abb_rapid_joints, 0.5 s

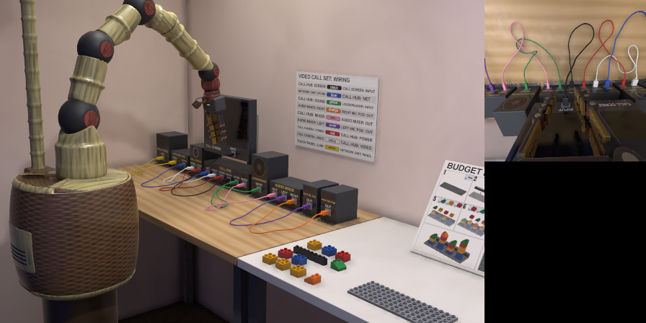R joints -9 19 25 84 -3 40 15, 692 92 1022, 19 -1 -98, 8 100 1, 41. Torso joints 250. Base. Camera -852 -1718 1451, 66 72 -21, 74 -68 0
MoveAbsJ [-8.7,19.5,24.8,84.2,-3.1,40.4,15.2], vmax, fine, tool0;
g_MoveTo 41.3;
Set_torso [250.2];
Set_base [0.0,0.0,0.0];

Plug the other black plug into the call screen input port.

MoveAbsJ [-10.5,8.3,26.8,95.1,-3.3,39.6,17.2], vmax, fine, tool0;
g_MoveTo 50.3;
Set_base [0.3,0.0,0.0];
